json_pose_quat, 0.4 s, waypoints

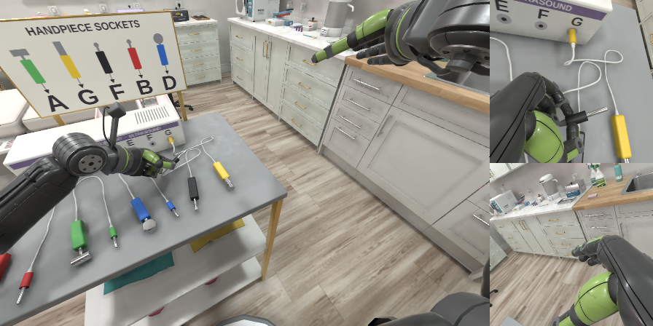R 444 -274 1216, 80 32 -50, 42 -91 8, 96, tips 15 -12 123, 21 106 124, 4 106 125, -13 107 122, -28 104 102. L 532 82 918, 0 -82 -57, -83 -32 46, 2, tips 17 -34 106, 18 -58 108, 7 -44 64, -10 -43 57, -22 -41 52. Base. Camera 102 -19 1305, 70 -17 -69, -23 -97 0
{"right": {"position": [0.444, -0.274, 1.216], "rotation": [0.071, -0.841, -0.206, -0.496], "gripper": 0.096, "thumb": [0.015, -0.012, 0.123], "index": [0.021, 0.106, 0.124], "middle": [0.004, 0.106, 0.125], "ring": [-0.013, 0.107, 0.122], "little": [-0.028, 0.104, 0.102]}, "left": {"position": [0.532, 0.082, 0.918], "rotation": [0.407, 0.784, -0.416, 0.217], "gripper": 0.002, "thumb": [0.017, -0.034, 0.106], "index": [0.018, -0.058, 0.108], "middle": [0.007, -0.044, 0.064], "ring": [-0.010, -0.043, 0.057], "little": [-0.022, -0.041, 0.052]}, "base": [0.000, 0.000, 0.000]}

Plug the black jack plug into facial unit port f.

{"left": {"position": [0.578, 0.117, 0.907], "rotation": [0.384, 0.882, -0.116, 0.246], "gripper": 0.000, "thumb": [0.018, -0.039, 0.103], "index": [0.020, -0.051, 0.104], "middle": [0.007, -0.045, 0.063], "ring": [-0.010, -0.043, 0.056], "little": [-0.022, -0.042, 0.051]}}
